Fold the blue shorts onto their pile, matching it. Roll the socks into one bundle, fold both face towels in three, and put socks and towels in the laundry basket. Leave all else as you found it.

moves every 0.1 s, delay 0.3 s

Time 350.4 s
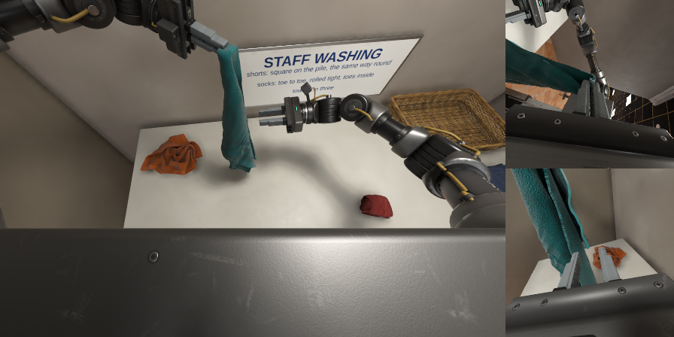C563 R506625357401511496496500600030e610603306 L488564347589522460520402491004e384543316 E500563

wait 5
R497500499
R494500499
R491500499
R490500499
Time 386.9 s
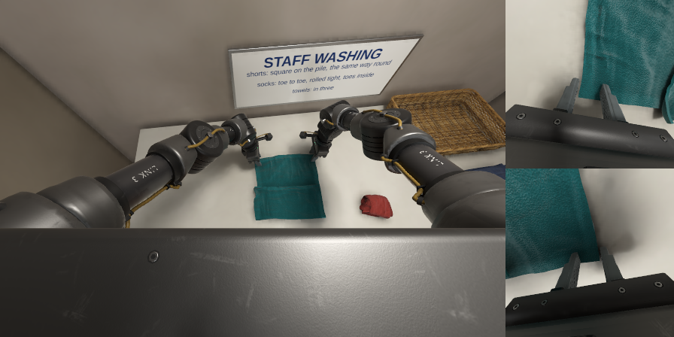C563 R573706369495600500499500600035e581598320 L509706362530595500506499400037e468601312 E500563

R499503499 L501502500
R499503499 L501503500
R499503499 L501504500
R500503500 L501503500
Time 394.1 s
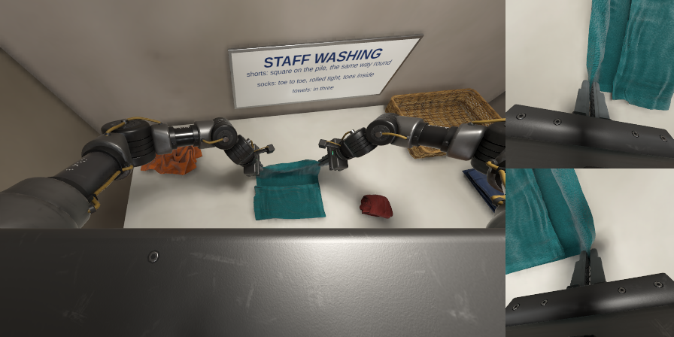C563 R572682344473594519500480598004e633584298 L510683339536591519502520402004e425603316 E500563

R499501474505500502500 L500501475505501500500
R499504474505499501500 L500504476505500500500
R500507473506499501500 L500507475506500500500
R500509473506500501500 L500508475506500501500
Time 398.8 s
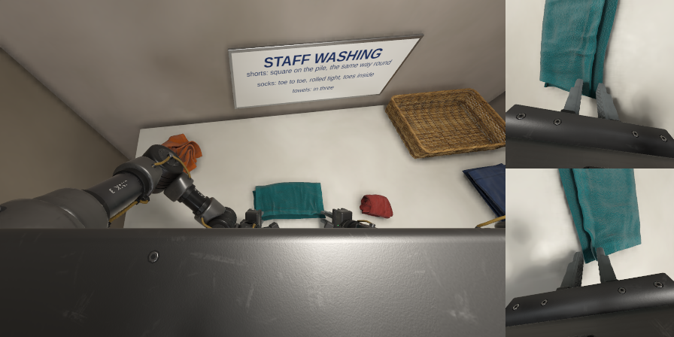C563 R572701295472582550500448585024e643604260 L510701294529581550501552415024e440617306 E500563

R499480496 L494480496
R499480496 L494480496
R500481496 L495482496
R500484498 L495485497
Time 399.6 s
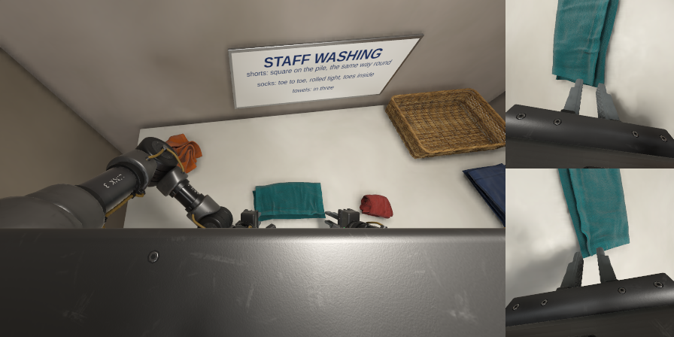C563 R572688293472582550500448585024e648598257 L507688291529581550501552415024e436613310 E500563

R496499503 L496498504499496498512
R492498506 L492496507497492496500
R488497508499501500500 L488494511496489495500
R487497509499501500503 L487494512495487494500
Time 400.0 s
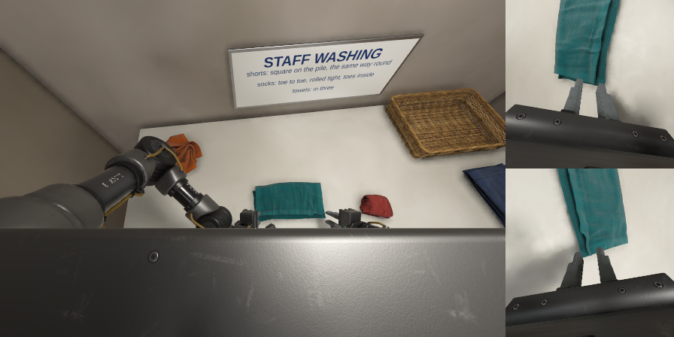C563 R572688293472582550500448585024e648598257 L506688291529581550502552415024e435613310 E500563

R486497509 L486493513495486493500
R486498510499500500500 L485493513495485492500
R485497511499501500500 L485493515495484492500
R485497512e491505517 L484493516494482492500
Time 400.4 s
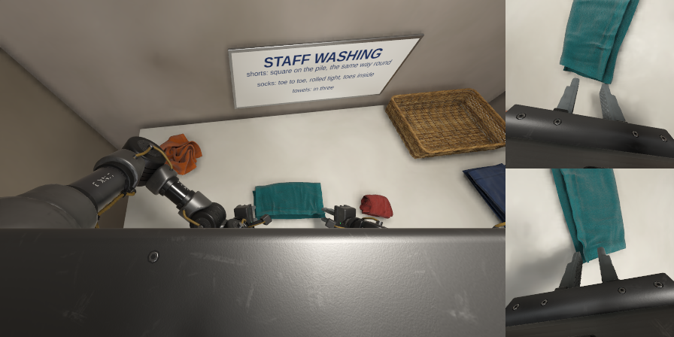C563 R568687296472582549500449586027e646601259 L502685296527582550520546413036e426614309 E500563

R483496512499501500500e490505518 L482494516494481492500e462512477
R482496513e490505518 L481493517494481491500e462514472
R480496513498501500500e490506518 L481493518494480490500
R480496514 L481493520494479490500
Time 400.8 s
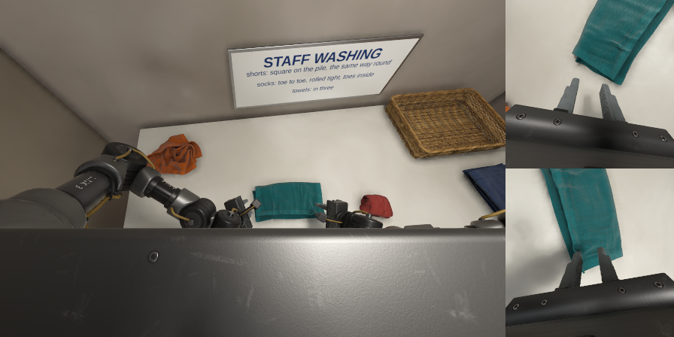C563 R561686300473583549501450586027e642603265 L495683301524584549544536418036e413616303 E500563

R480495515498501500500 L480493520494478490500
R479495515498501500503 L480493522494477489500
R478496515 L479493523495476489500
R477496515498500500500 L478493524495475489500
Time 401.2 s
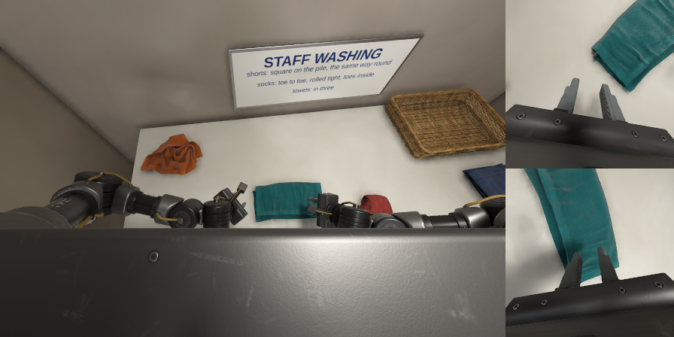C563 R554684306473584547502451587027e638605272 L488680308522585548569522431036e399625284 E500563

R478496516498501500500 L478492525495475489500
R478495517 L476494524494474489500
R477495516498501501500 L475494524495474489500
R477495516 L476494524495474489500
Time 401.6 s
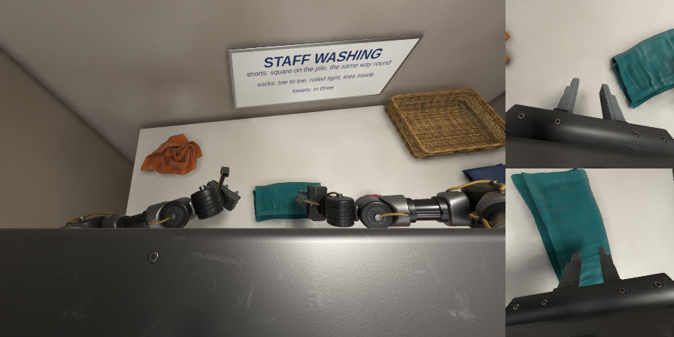C563 R546682312474585546503453588030e632606282 L480678317518586548590506456036e400637256 E500563

R477496517498501500500e475499530 L476494525495473489500
R476496517498501500500 L476494525495473489500
R477495517498501500500 L476494525496473489500
R477496516498501500503 L477495524496473489500
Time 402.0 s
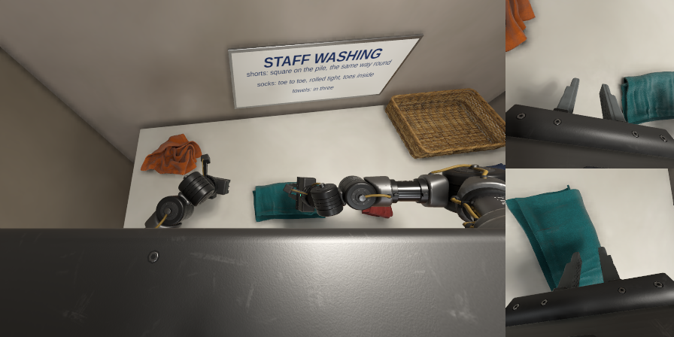C563 R536681318474586545505455589030e623607292 L469676325514587547599489489036e421645236 E500563

R477495516498501500500 L478495523496474489500
R477496516498501500500 L478495523497474490500
R478495516498501500500 L478496523497475490500
R479496515 L478497522497476491500
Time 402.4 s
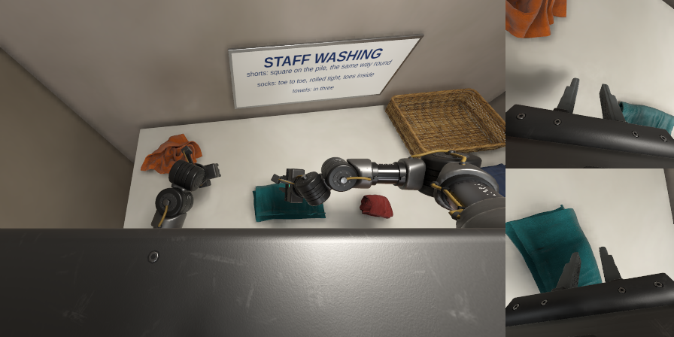C563 R527679324474587543506457590033e613608301 L460675333511588546594476525036e436646235 E500563

R479496514498500500500e474497516 L480497521497476491500
R480496514498501500500e475496516 L479497520498476491500
R481496514 L480498519498478492500
R481496514499501500500 L481499518498479492500
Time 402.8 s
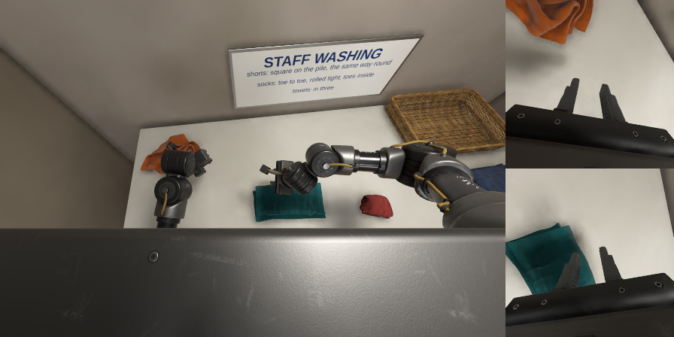C563 R519677330474588541507459591033e602608307 L451674342507589545576466555036e440646243 E500563

R482496513 L482499517498480493500
R483496511499501500503 L483499516499480493500
R484497511 L483500515499481493500
R485497511499501500500 L484500514499483494500
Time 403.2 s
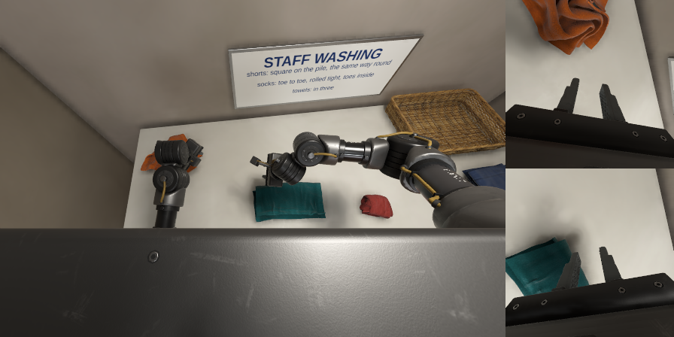C563 R512676335475588540508461592033e594607311 L444673349504589545554460574036e440646250 E500563

R487497510499500500500 L486501513499485494500
R488496509499500500500 L487501513499485495500
R489497508499500500500 L489502511500486495500
R490498507 L489501510500488496500
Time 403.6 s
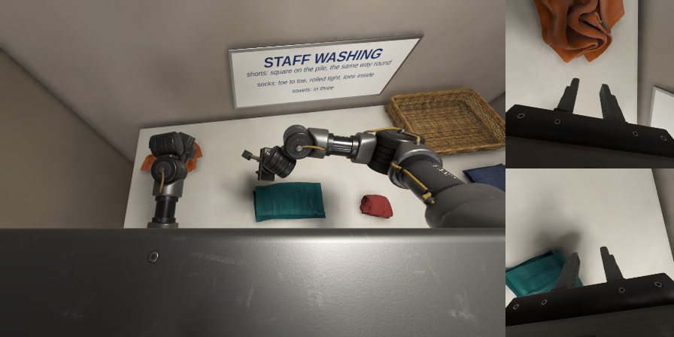C563 R506675340475589539509462592036e587606314 L438673354501590544531458585036e440645256 E500563

R493499504 L493501505500493497500
L497500502500497499500
hold
hold
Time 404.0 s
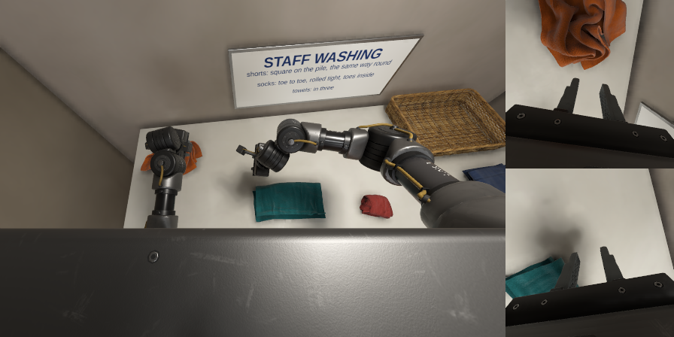C563 R502674342475589538509463593036e583605316 L434674358500590544515457589036e440644260 E500563

hold
B501500504
B502500515
B505500531
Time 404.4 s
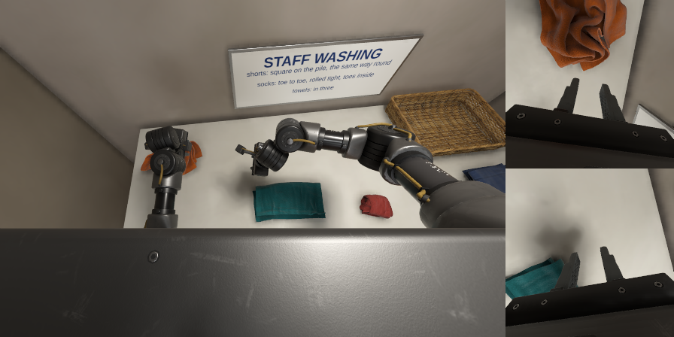C563 R502674342475589538509463592036e583605316 L434674358500590544514457589036e440644260 E500563

R498500500 L498500500 B507500547
B510501560
R497500501 B511501569
L498501500 B512501571
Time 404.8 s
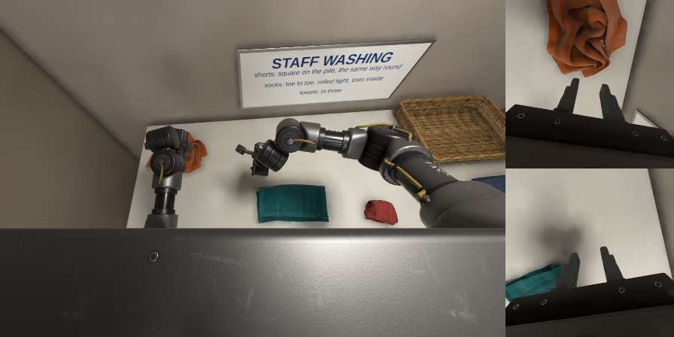C563 R502674342475589538509463592036e582605316 L433674358499590544514457589036e439644260 E500563

B511501572
L500499499 B511501567
B509501559
B507500546
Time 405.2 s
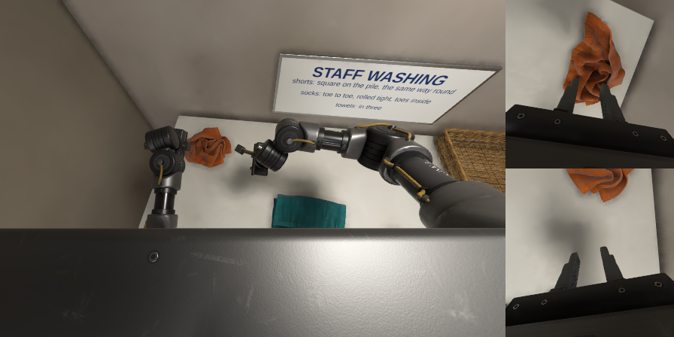C563 R502674342475589538509463593036e583605315 L433674358500590544514457589036e440644259 E500563

L501500500 B505500532
L502499500 B503500516
R503500499 L503499500
hold
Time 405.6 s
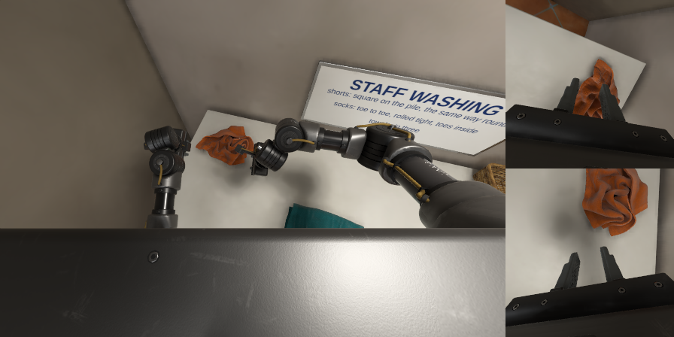C563 R502674342475589538509463593036e583605315 L433674358500590544514457589036e440644259 E500563

hold
L500500500
hold
hold
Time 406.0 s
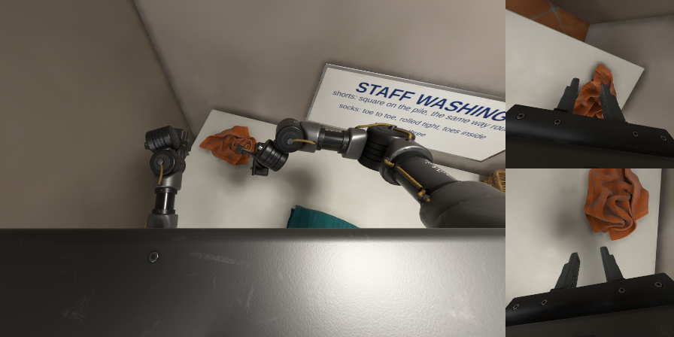C563 R502674342475589538509463592036e582605316 L433674358500590544514457589036e439644260 E500563

hold
hold
R501501505499507502500
R502503511499514504500
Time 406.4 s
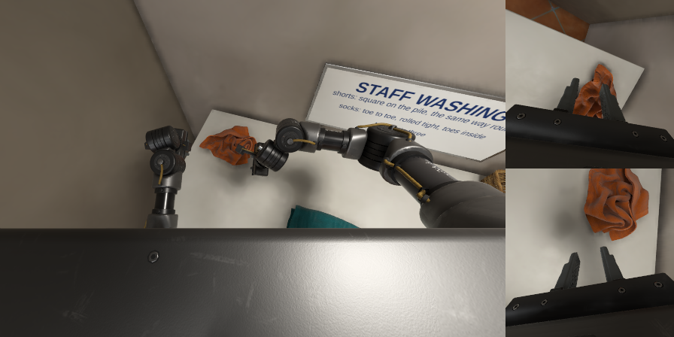C563 R502674342475589538509463593036e583605315 L434674358500590544514457589036e440644260 E500563

R502504515498518505500
R502504515498518505500
R503504515498519505500
R503505514499519505500
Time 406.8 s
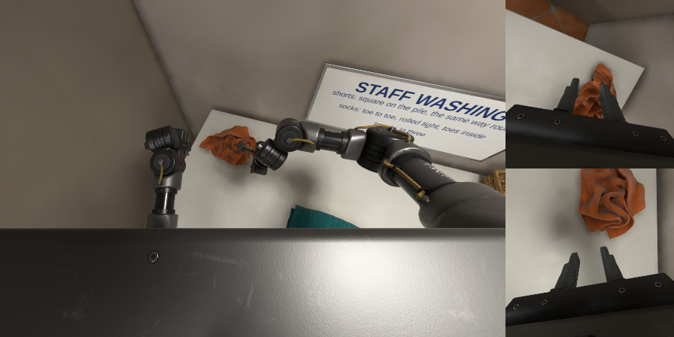C563 R503675345477589540523465591036e582607314 L434674358500590544514457589036e440644260 E500563

R503506513499519505500
R502506513499518505500
R502507513498518506500
R502507513498518505497
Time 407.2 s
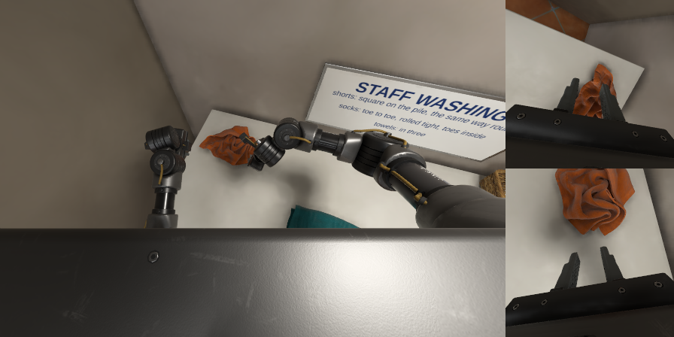C563 R503677351482588543548469582036e580610313 L434674358500590544514457589036e440644260 E500563

R502507513498519505500e492505497
R502508511498518505500e491505497
R502509511499519505500e492505497
R501509511499519505500
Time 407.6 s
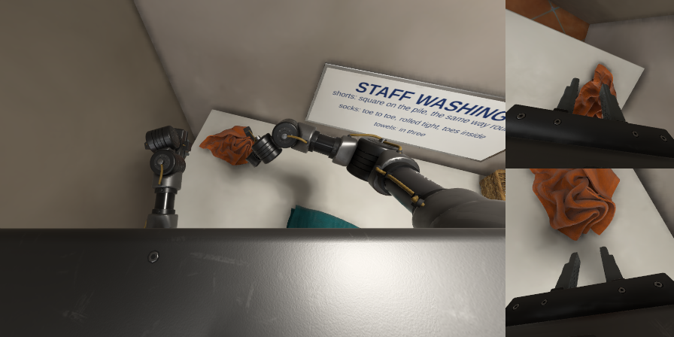C563 R504680356486588545568476569033e577613311 L434674358500590544514457589036e440644260 E500563

R501508511499519505500
R501509511498518506500
R501509510498518506500
R502509511498518505500
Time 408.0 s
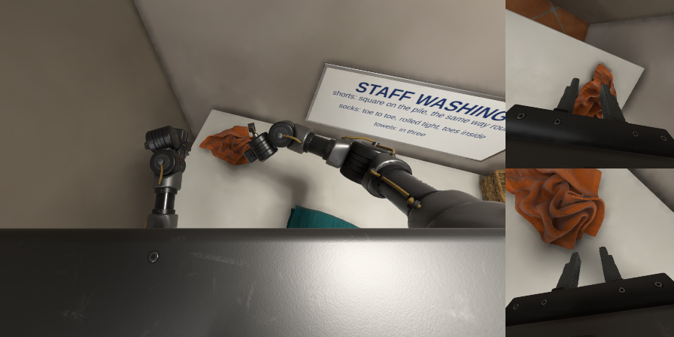C563 R505683361492589545585482550033e574615309 L434674358500590544514457589036e440644260 E500563

R501510510499518505500
R501511509499518505500
R501511508499519505500
R501509508498518505500
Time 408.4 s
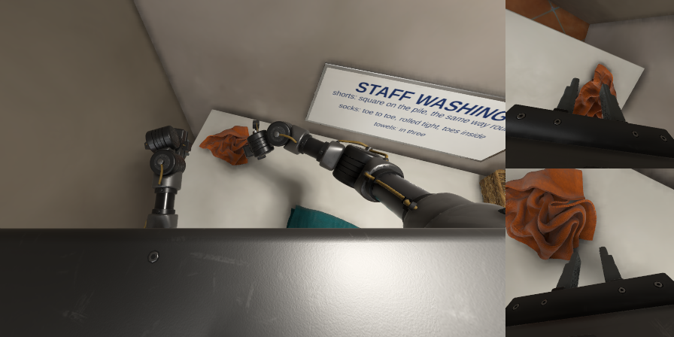C563 R505687365496590544595490528033e569617307 L434674358500590544514457589036e439644260 E500563

R501510508498519505500
R501511508498517505500
R499512508499512503500
R499512508
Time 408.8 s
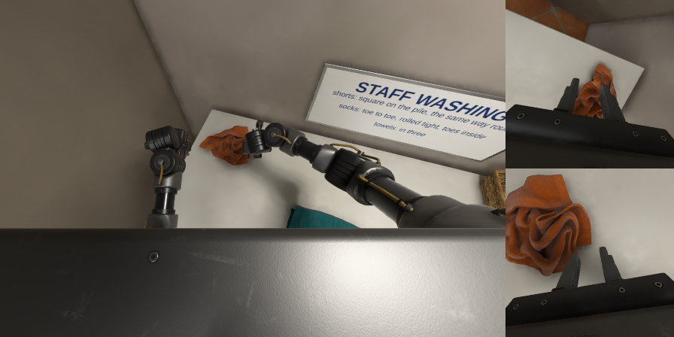C563 R505691368501591542600497504033e564619306 L434674358500590544514457589036e440644260 E500563

R499512509
R500513508
R499514507
R499515506
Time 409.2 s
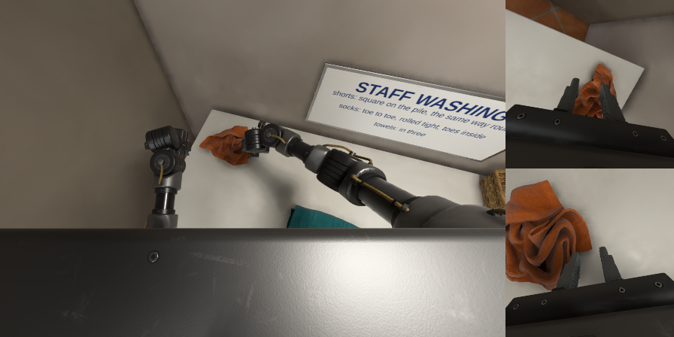C563 R505696371503591541600500493033e559618306 L434674358500590544514457589036e440644260 E500563

R499515506
R498514506
R499509504
R499504502
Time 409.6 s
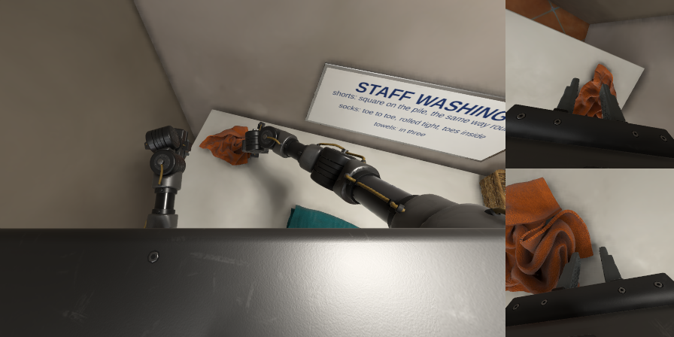C563 R505702374503591541600500493033e554617306 L434674358500590544514457589036e440644260 E500563

hold
hold
hold
R500501499
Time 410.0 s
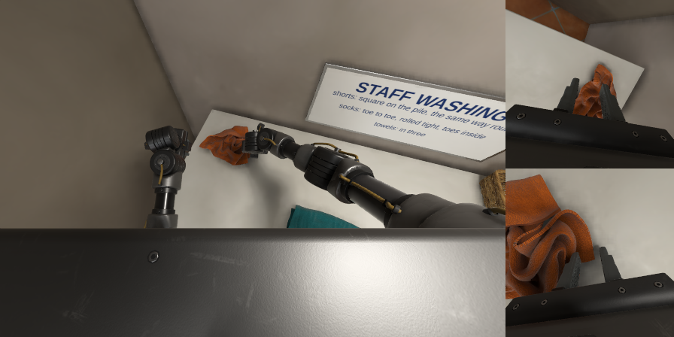C563 R505704375503591541600500493033e551616306 L434674358500590544514457589036e440644260 E500563

R499502500
R498503500
R497502500
hold
hold
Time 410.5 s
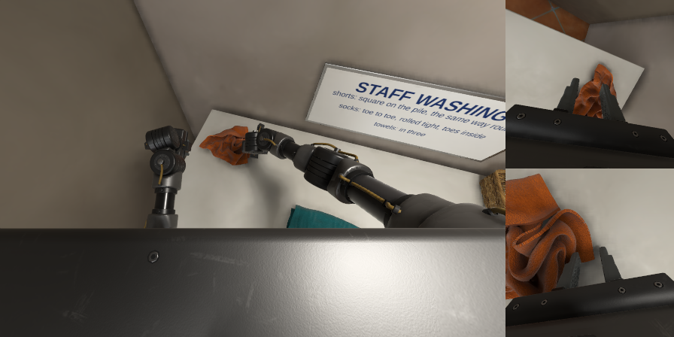C563 R504705375503591541600500493033e550616306 L434674358500590544514457589036e440644260 E500563

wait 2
R501501501
R500502501
R500503501
R500503501
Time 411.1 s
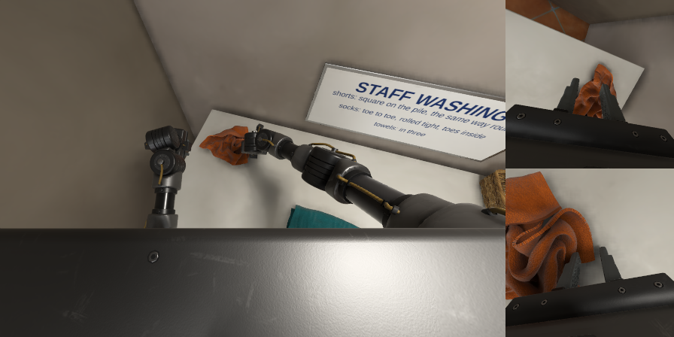C563 R504705375503591541600500493033e549616306 L434674358500590544514457589036e440644260 E500563

hold
R500502501
hold
R500501500500500500495
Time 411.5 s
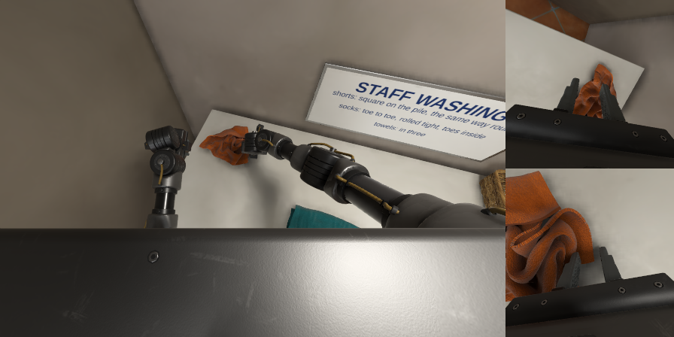C563 R504706376503591541600500493033e547615306 L434674358500590544514457589036e440644260 E500563

R500501500
hold
R500502501
R500502501500500500496
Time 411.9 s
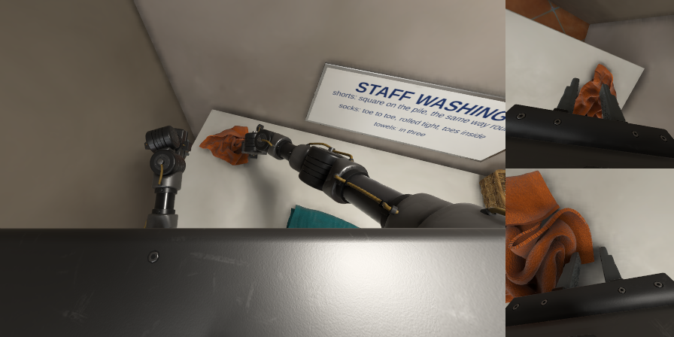C563 R504706376503591541600500493028e547615306 L434674358500590544514457589036e440644260 E500563

hold
R501501500500500500494
R501502500
hold
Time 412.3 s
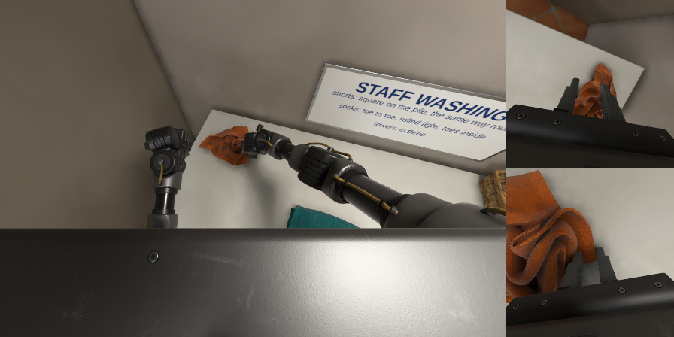C563 R504707376503591542600500493023e546615306 L434674358500590544514457589036e440644260 E500563

R502502500
R502502501500500500497
hold
hold
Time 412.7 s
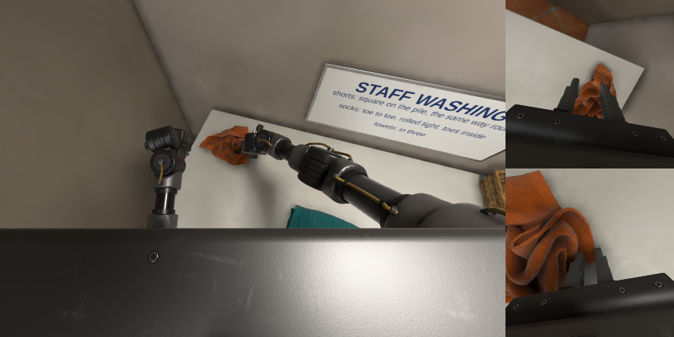C563 R503707376502591542600500494018e546615306 L434674358500590544514457589036e440644260 E500563

R501503500
R501503500500500499495
hold
hold
hold
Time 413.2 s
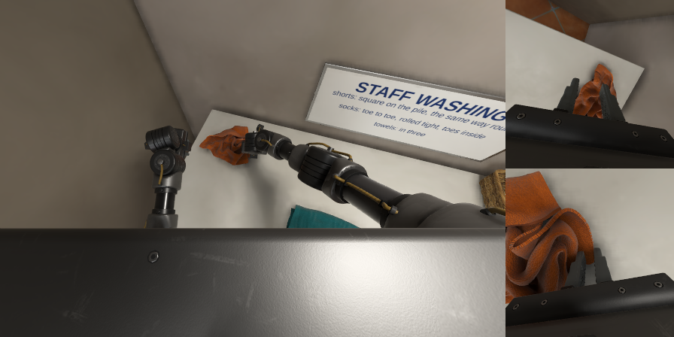C563 R503707376502591542600501494011e546615306 L434674358500590544514457589036e440644260 E500563

R502503499499500500497
hold
R502503499500500500503
hold
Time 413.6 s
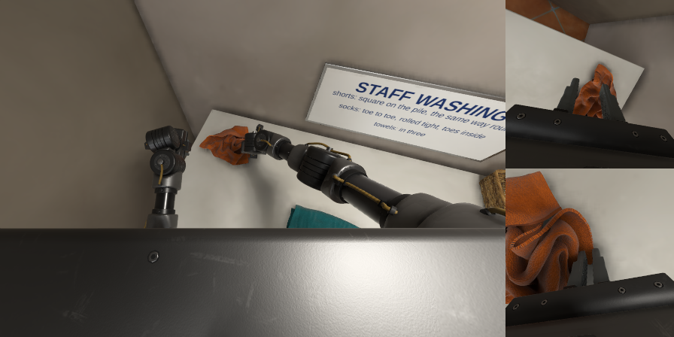C563 R503707377502591542600500494006e546615306 L434674358500590544514457589036e440644260 E500563

R502503500500500499497
R502503500499500499497
hold
hold
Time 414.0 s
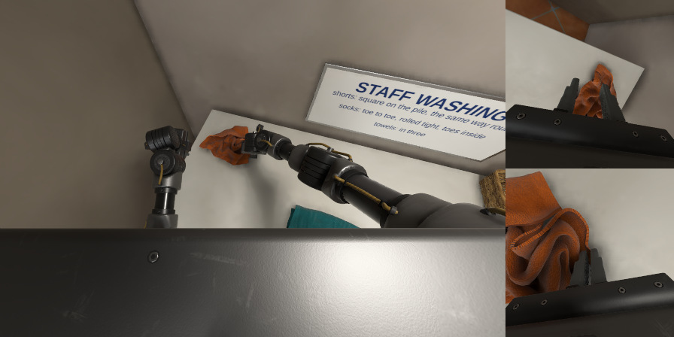C563 R504707376502591542600501494008e546615306 L434674358500590544514457589036e440644260 E500563

hold
hold
hold
hold
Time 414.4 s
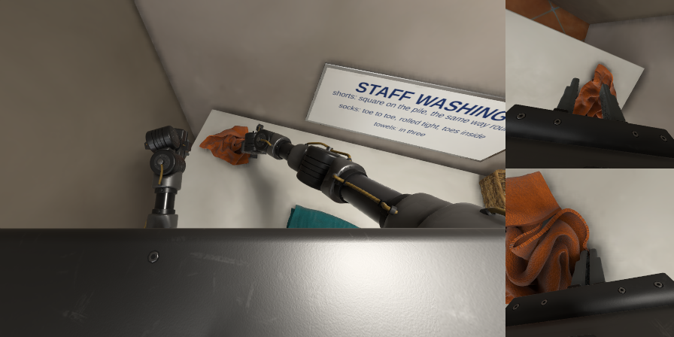C563 R504707377503591542600500494003e545615306 L434674358500590544514457589036e440644260 E500563

hold
hold
hold
R501503499
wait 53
R502503499
R504503499
R506503499
R508503499
R509503499
R509503499
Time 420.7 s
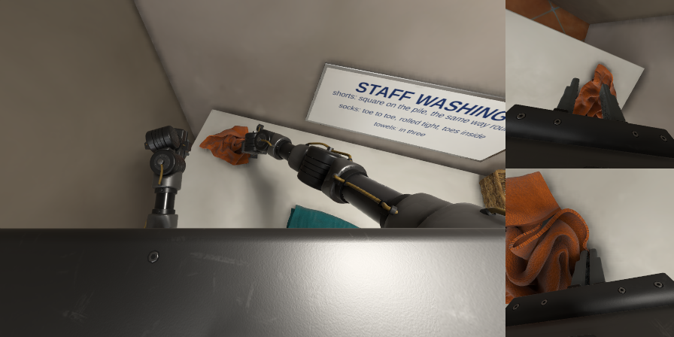C563 R504707376503591542600500494003e547615306 L434674358500590544514457589036e440644260 E500563

R508503499
R508502499
R508503499
R508503499
